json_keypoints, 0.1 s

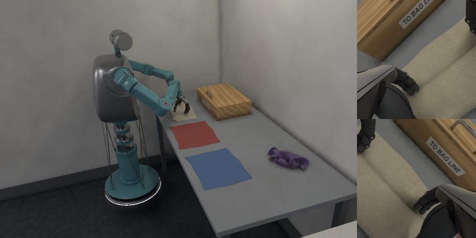R 443 -90 43, -36 -1 -93, 93 1 -36, 68, tips 15 5 125, 21 88 125, 4 88 125. L 449 99 42, -37 0 -93, -93 -1 37, 68, tips 15 -5 124, 21 -88 125, 4 -88 125. Base. Camera -15 -2028 963, 20 87 -44, 96 -26 -8
{"right": {"points": [487.1, -89.5, 154.5, 402.4, -91.1, 58.8, 484.5, -89.8, 26.7], "thumb": [15.0, 5.1, 124.6], "index": [21.2, 88.2, 125.2], "middle": [4.0, 88.4, 125.1]}, "left": {"points": [493.1, 100.1, 154.0, 408.0, 98.9, 58.6, 490.1, 100.0, 26.2], "thumb": [14.8, -5.0, 124.3], "index": [20.8, -88.3, 125.2], "middle": [4.1, -88.3, 124.8]}, "base": [0.0, 0.0, 0.000]}

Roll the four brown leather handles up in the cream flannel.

{"right": {"points": [487.1, -89.1, 144.9, 401.1, -90.6, 50.3, 482.7, -89.3, 17.1], "thumb": [14.9, 5.4, 124.6], "index": [21.1, 88.4, 125.2], "middle": [4.0, 88.6, 125.1]}, "left": {"points": [493.0, 100.2, 145.0, 406.6, 99.1, 50.5, 488.9, 100.2, 17.1], "thumb": [15.5, -4.5, 124.3], "index": [20.8, -88.4, 125.2], "middle": [4.1, -88.5, 124.8]}, "base": [0.1, -0.2, 0.000]}
